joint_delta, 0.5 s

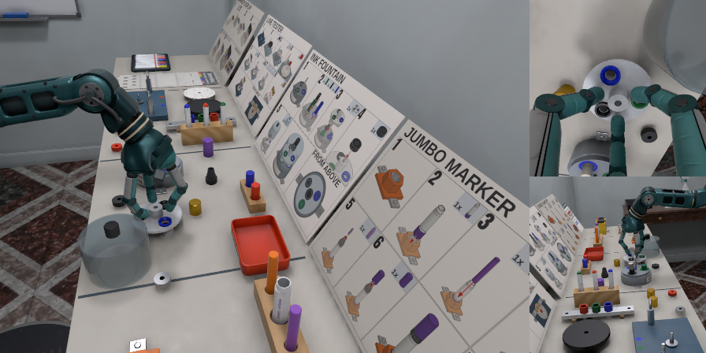R joints 9 4 94 -11 -59 -163, 463 -78 892, 0 0 -100, -92 40 0, 38, tips 0 -27 152, 24 14 152, -23 13 152. Torso joints 825. Camera 447 -706 1361, 31 78 -55, 94 -34 4

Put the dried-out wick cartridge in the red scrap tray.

R380537564377341684494t500502500i498499501m501500501
